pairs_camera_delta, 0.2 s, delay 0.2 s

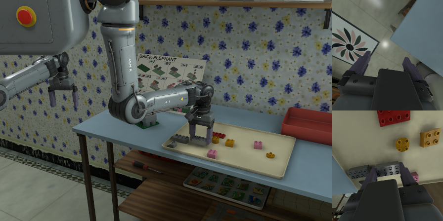R 143 118 1262, 1 92 38, 88 18 -45, 62. L -460 -30 1388, 1 92 38, 100 2 -8, 94. Base. Camera 626, -1 -92 -38

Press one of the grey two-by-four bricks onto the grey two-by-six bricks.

R: position x=-45 y=-50 z=+26 rotation rx=-0.1 ry=-10.3 rz=-4.4 grip=-10 | L: position x=+0 y=+0 z=+0 | base forward=+0 left=+0 turn_left=+0.0
